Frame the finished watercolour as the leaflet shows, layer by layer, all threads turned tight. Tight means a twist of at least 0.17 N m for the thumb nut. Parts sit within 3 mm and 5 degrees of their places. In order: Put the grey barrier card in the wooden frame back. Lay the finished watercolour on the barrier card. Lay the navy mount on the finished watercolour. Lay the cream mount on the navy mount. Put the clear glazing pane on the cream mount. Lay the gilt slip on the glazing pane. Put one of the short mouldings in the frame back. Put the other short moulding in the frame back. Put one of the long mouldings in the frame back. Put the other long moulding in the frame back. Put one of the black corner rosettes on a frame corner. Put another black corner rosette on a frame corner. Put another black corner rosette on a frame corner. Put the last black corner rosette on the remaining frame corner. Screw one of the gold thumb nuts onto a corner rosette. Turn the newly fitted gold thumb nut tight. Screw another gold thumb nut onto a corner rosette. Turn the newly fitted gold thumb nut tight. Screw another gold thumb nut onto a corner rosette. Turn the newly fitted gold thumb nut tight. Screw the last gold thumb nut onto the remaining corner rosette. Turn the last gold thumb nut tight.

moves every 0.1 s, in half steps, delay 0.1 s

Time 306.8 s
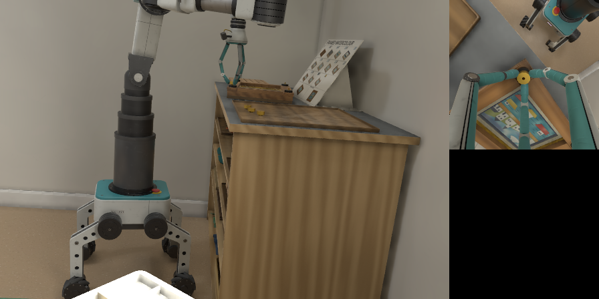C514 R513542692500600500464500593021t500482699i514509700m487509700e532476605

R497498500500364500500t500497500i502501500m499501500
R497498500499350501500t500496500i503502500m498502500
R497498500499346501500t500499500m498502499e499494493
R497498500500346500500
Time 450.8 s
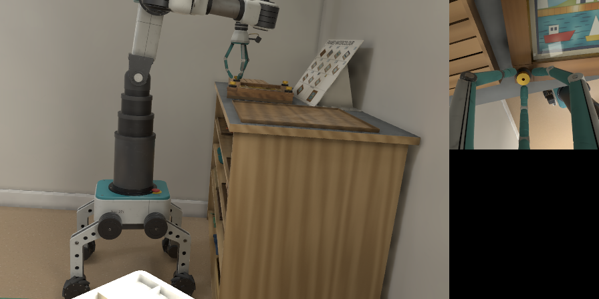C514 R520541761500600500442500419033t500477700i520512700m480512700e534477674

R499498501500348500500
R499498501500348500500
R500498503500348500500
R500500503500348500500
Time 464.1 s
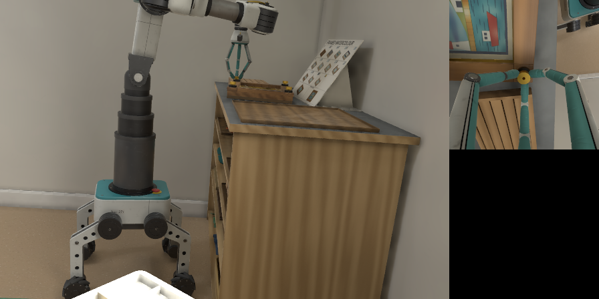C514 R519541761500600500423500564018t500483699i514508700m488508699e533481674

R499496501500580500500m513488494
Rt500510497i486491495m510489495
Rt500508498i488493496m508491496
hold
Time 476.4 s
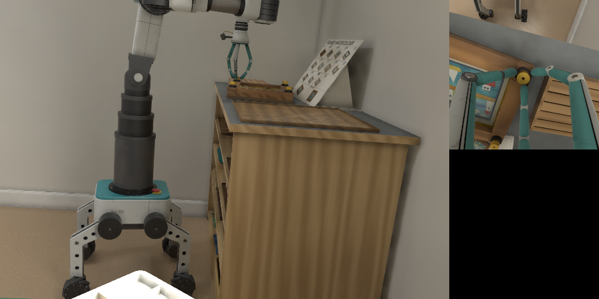C514 R520541762500600500524500597031t500478700i519511699m481511699e534472674

hold
Rt500505500i496498500m504497500
hold
Rt500505500i496498500m504497500
Rt500500499i496498500m504498500
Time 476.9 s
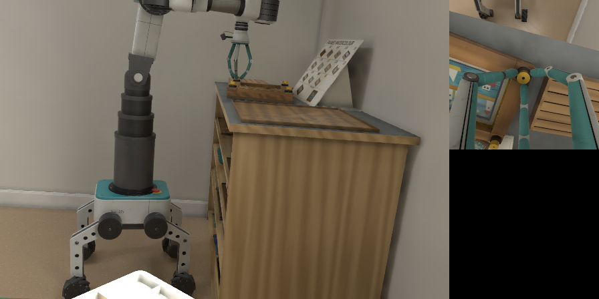C514 R520541762500600500524500597025t500481700i516509699m484509700e534472674

Ri496498500m504498500
Ri500500501m505498500
Rt500506499i496497498m505498498
Rt500511498i489494496m510494496
Ri489494495m510494495
Ri489494496
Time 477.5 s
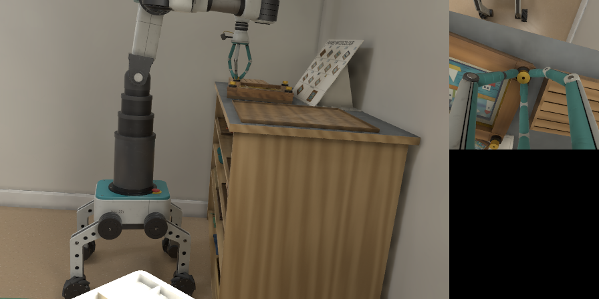C514 R520541761500600500524500597019t500482699i514508699m487507699e534472674

R496498501500524500500
R499498501500566500500t500509497m510494496
R499498501500608500500i489493496
R499498501500630500500
R499498501500638500500i488493495m511494496
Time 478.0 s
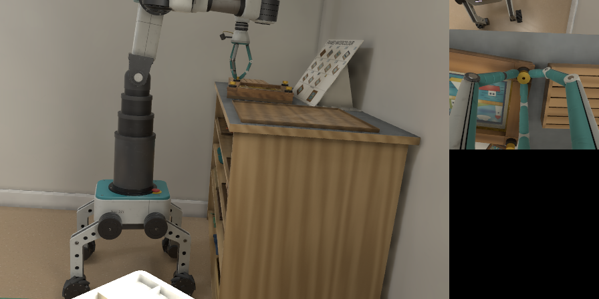C514 R520542761500600500551500586019t500483699i514508699m487507699e534472674

R499498501500638500500t500510497i487493495m512493495
R499498501500638500500t500512496i486492494m514492494
R499498501500638500500i485491494m515492494
R499498501499640499500e500512500
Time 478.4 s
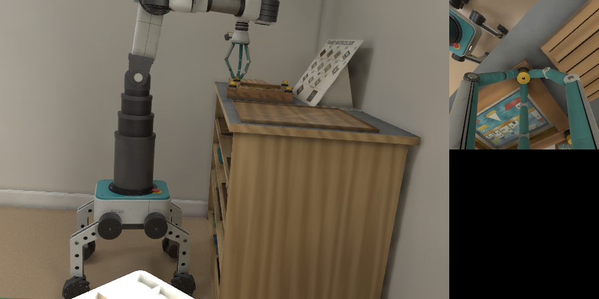C514 R520542761500600500597500524019t500483699i513508699m487507699e534473674

R499496501500640497500
R499498501500640497500
R499496501501640499500
R499496501500640500500
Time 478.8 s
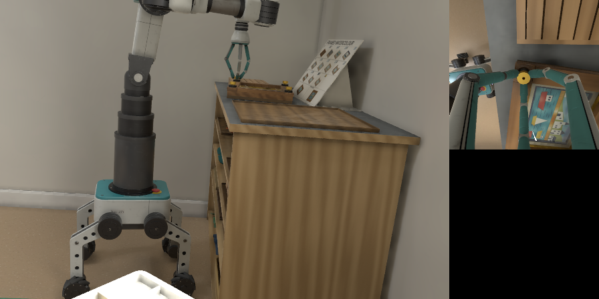C514 R520542761500600500584500446019t500483699i513508699m487507699e534474674

R499496501500640500500
R499498501500638500500
R499498501500638497500
R499496501499640499500
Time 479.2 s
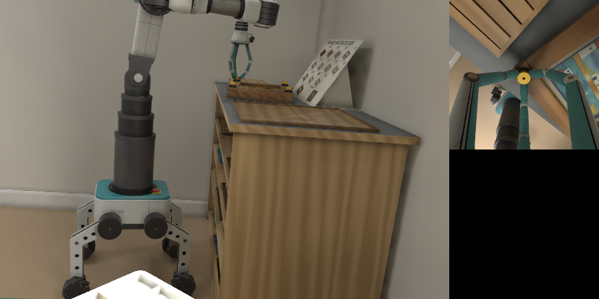C514 R519542761500600500519500402019t500483699i513508699m487508699e534475674

R499496501499640499500
R497496500500616500500t500509498i486496495m511488495
R497496500500572500500t500506499i487500496m507487496
Ri486501496
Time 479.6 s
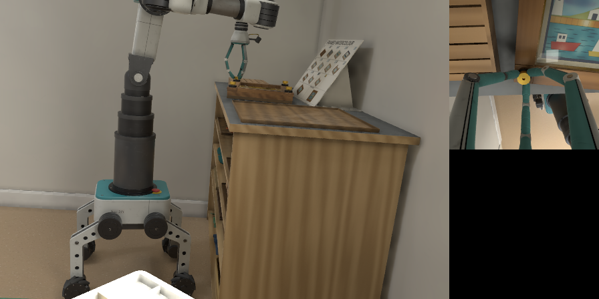C514 R520542761500600500444500417018t500484698i515504699m489511699e534476674

Rt500507498i485501496m508486496
Rt500509497i484500495m510486494
Rt500510497i483499495m512484494
R499498501t500511497i482498494m513484493
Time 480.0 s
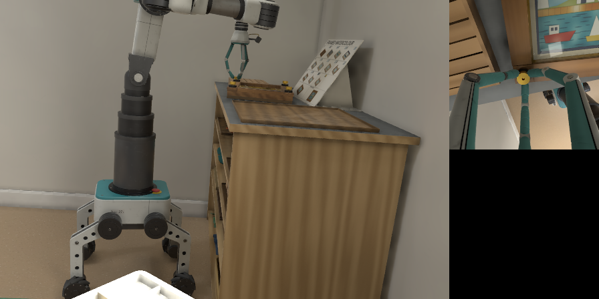C514 R520542761500600500434500425019t500483699i514506699m487510699e534476673

Rm513483493
Ri482499494m512484493
Rm512483493
hold
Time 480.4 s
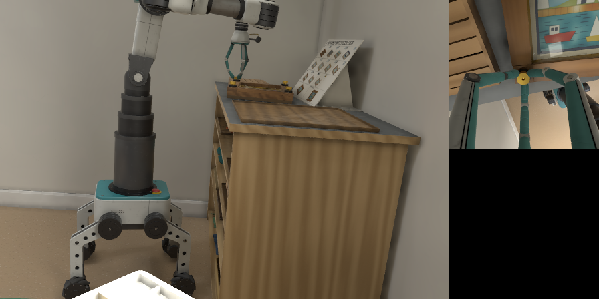C514 R520542761500600500434500425018t500484699i513506699m487509699e534476673

R496498501t500506498i489499497m508490496
R494498503500496500500t500501500i499499500m502499500
R494500503500492500500t500499500i501500500m500501500
R494500503500486500500t500499500i502500500m499501500
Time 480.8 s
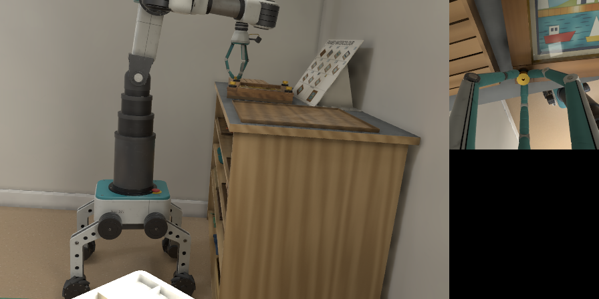C514 R520542761500600500434500425019t500483699i513507699m486509700e534476673

R496500501500486500500t500498500i501501500m498501500
Rt500498500i502501500m498501500
R496498501500494500500t500497500i503502500m497502500
hold
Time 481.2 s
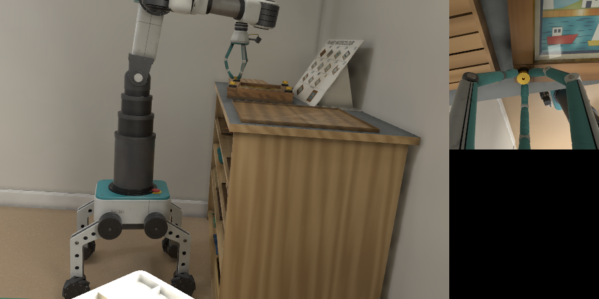C514 R519542761500600500440500420024t500480699i516507699m484511700e534477673

Ri502502500m498501500
R499498501i501502500m498500500
Rt500501500i498501500m501498500
Rt500504500i495499500m504496500
Ri496498500
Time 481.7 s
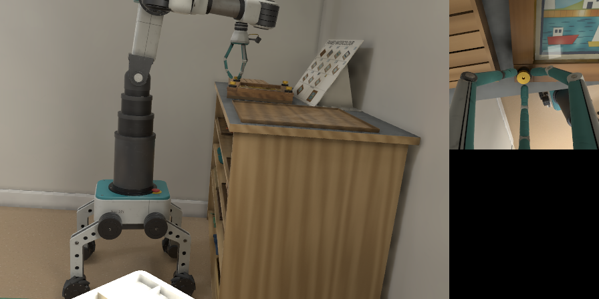C514 R519542761500600500441500420030t500478699i518510699m481512700e534476674

Rt500504500i496498500m505497500
Rt500503499i497498499m504498498
Rt500509497i488493495m511493495
R497500500499502499500t500514495i482489492m517490492
R497498500500514500500t500517494i479488491m520489491
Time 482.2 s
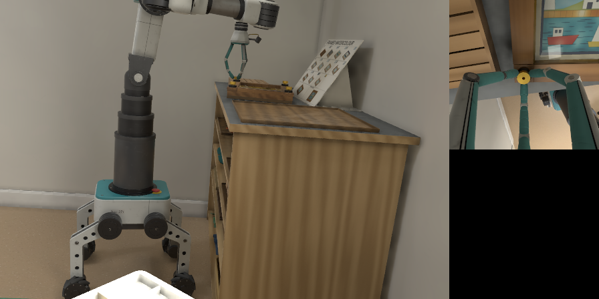C514 R519542761500600500441500420020t500482699i514508699m487508699e534476673

R496498501500530500500i480489492
R496498501500542500500
R496498501500548500500t500515495m519488492
R496498501499550499500i478492492m518487492
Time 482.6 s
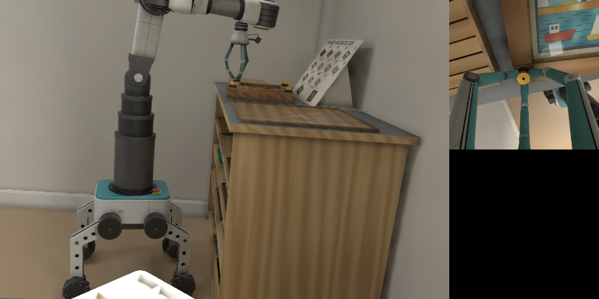C514 R519542761500600500430500428018t500483698i514506698m488508698e534477673

R499498501500550500500t500518494i474491490m520484491
R499498501500550500500t500521492i471489487m521482489
R499496501500550500500t500523491i468488486m522479488
R499496501499550499500
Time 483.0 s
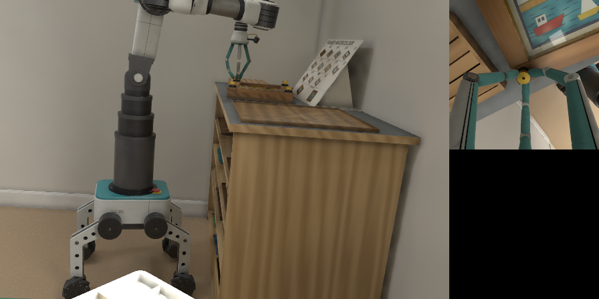C514 R519542761500600500413500451017t500483698i514506699m491509698e534477674

R497496500499550499500t500522492m521478488
R497496500500542500500
R497496500500532500500
R497496500500522500500i469488486m520477488
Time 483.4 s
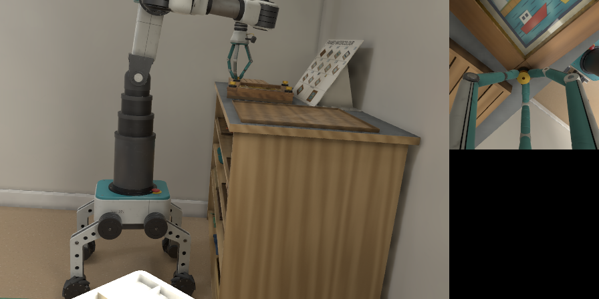C514 R519542761500600500403500477017t500484698i513507698m491509698e534477674

R497496500500518500500
R497496500500518500500m520476488
R497498500500518500500
R497498500500518500500m519475488
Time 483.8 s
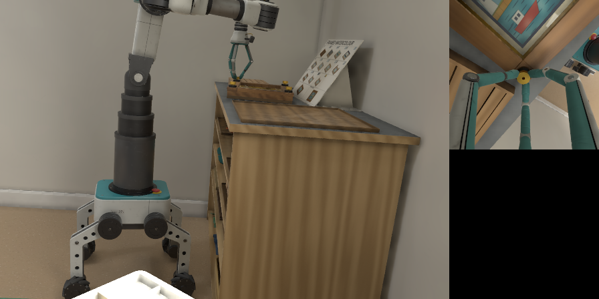C514 R519542761500600500401500489017t500483698i513507698m490509698e534478674

R497496500500518500500
R497496500500518500500
R497496500500518500500m519474488
R497496500500518500500
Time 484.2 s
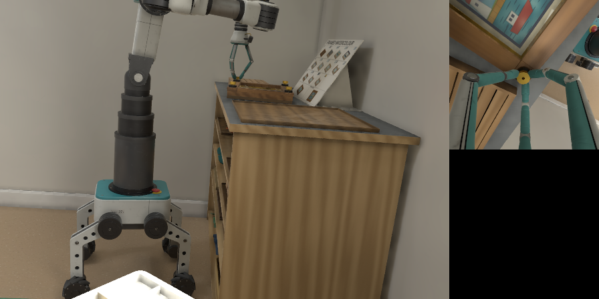C514 R519542761500600500400500499017t500483698i513507698m490509698e534478674

R497496500500518500500
R499498501499518499500
R499498501499518499500i470489487m518473488
R497498500499518499500
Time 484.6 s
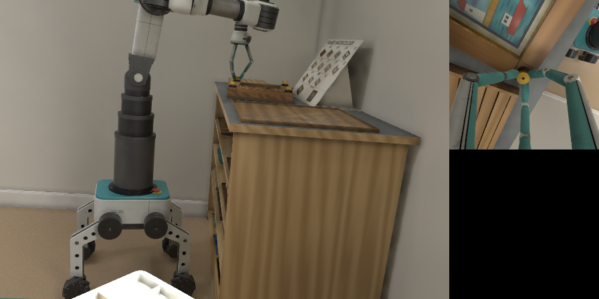C514 R519542761500600500400500509017t500483698i512507698m490508698e534478674

R499496499500518500500
R499496499500518500500
R499498501500496500500m518472487
hold
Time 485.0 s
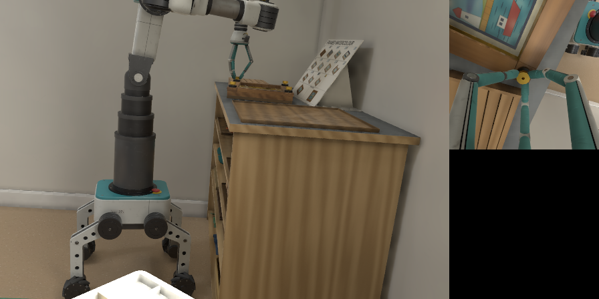C514 R519542761500600500402500518016t500483698i512508698m490508698e534478674

hold
hold
Ri473487487m518472487
R499498501500506500500
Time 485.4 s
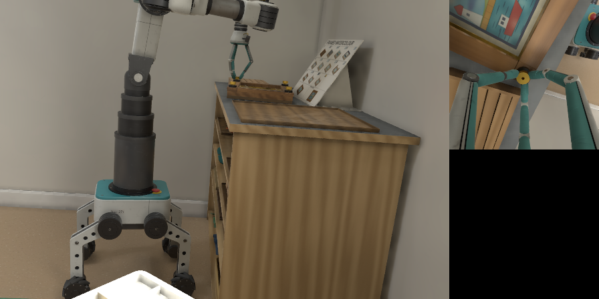C514 R519542761500600500401500513016t500483698i511508698m489507698e534478674

R499498501500514500500
R499498501500522500500
R499498501499526499500
R499498501499524499500
